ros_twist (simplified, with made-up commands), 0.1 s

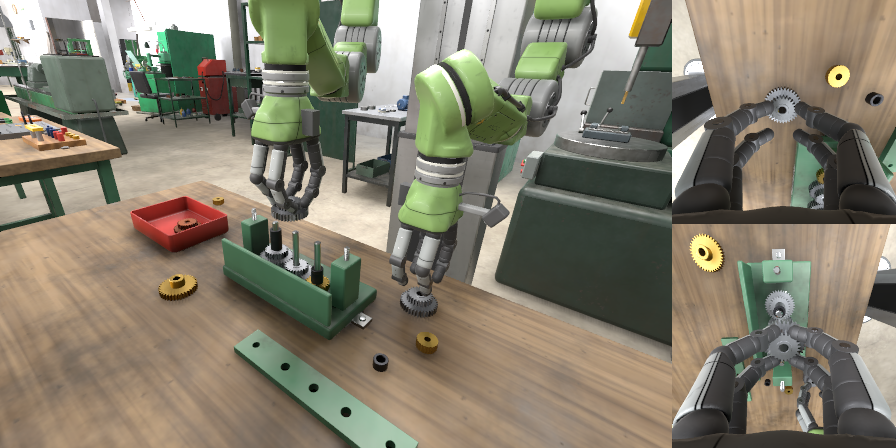R 502 -23 990, -1 -1 -100, -100 1 1, 8, tips 20 -11 145, 18 13 145, -18 12 145, -18 -12 145. L 425 170 897, 0 0 -100, 100 -1 0, 22, tips 18 19 146, 18 -19 146, -18 -20 147, -18 19 147. Base. Camera 832 311 1176, -72 -54 -44, -61 79 3

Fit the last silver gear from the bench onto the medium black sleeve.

right_twist: {linear: {x: 0.021, y: 0.046, z: -0.044}, angular: {x: 0.00, y: 0.00, z: 0.00}}
right_gripper: {position: 0.000}
right_thumb: {thumb_x: 0.000, thumb_y: 0.000, thumb_z: 0.000}
right_index: {index_x: 0.000, index_y: 0.000, index_z: 0.000}
right_middle: {middle_x: 0.000, middle_y: 0.000, middle_z: 0.000}
right_ring: {ring_x: 0.000, ring_y: 0.000, ring_z: 0.000}
left_twist: {linear: {x: -0.001, y: 0.005, z: -0.003}, angular: {x: 0.00, y: 0.00, z: 0.00}}
left_gripper: {position: 0.022}
left_thumb: {thumb_x: 0.000, thumb_y: 0.000, thumb_z: 0.000}
left_index: {index_x: 0.000, index_y: 0.000, index_z: 0.000}
left_middle: {middle_x: 0.000, middle_y: 0.000, middle_z: 0.000}
left_ring: {ring_x: 0.000, ring_y: 0.000, ring_z: 0.000}
cmd_vel: {linear: {x: 0.000, y: 0.000}, angular: {z: 0.00}}
